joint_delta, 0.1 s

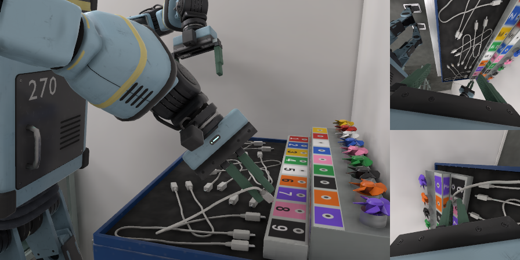R joints 110 39 -117 111 -136 61 -14, 551 -185 84, 70 -1 -72, -69 -26 -67, 11. L joints 126 69 -104 128 -68 64 -46, 358 209 216, 19 -48 -86, 95 -15 29, 110. Torso joints 518. Base. Camera 575 -730 310, -22 94 -24, 97 23 0

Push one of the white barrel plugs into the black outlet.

R548480438489514465305489 L481500521499496506502500 B500500500
